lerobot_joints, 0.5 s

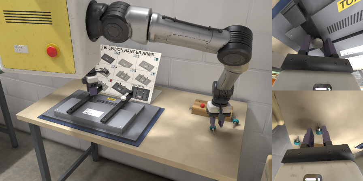R joints 19 83 -70 88 82 -40 -6, 283 -608 868, 0 0 -100, -22 98 0, 26. L joints 79 16 -128 95 72 -52 -141, 429 63 888, 0 0 -100, -77 -64 0, 42. Torso joints 503. Base. Camera -749 -486 1531, 87 22 -45, 24 -97 -1
{"right_j1.pos": 19.3, "right_j2.pos": 83.0, "right_j3.pos": -69.6, "right_j4.pos": 87.9, "right_j5.pos": 82.3, "right_j6.pos": -39.9, "right_j7.pos": -5.9, "right_grip.pos": 28, "left_j1.pos": 78.8, "left_j2.pos": 15.6, "left_j3.pos": -127.5, "left_j4.pos": 94.8, "left_j5.pos": 72.4, "left_j6.pos": -51.8, "left_j7.pos": -141.3, "left_grip.pos": 45, "t1.pos": 503.0, "forward.pos": 0.0, "left.pos": 0.0, "turn_left.pos": 0.0}

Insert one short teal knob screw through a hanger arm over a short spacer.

{"right_j1.pos": 18.9, "right_j2.pos": 81.1, "right_j3.pos": -69.8, "right_j4.pos": 85.6, "right_j5.pos": 81.9, "right_j6.pos": -39.2, "right_j7.pos": -6.5, "right_grip.pos": 28, "left_j1.pos": 78.8, "left_j2.pos": 15.5, "left_j3.pos": -127.5, "left_j4.pos": 94.8, "left_j5.pos": 72.4, "left_j6.pos": -51.8, "left_j7.pos": -141.3, "left_grip.pos": 45, "t1.pos": 503.1, "forward.pos": 0.0, "left.pos": -0.2, "turn_left.pos": 0.0}
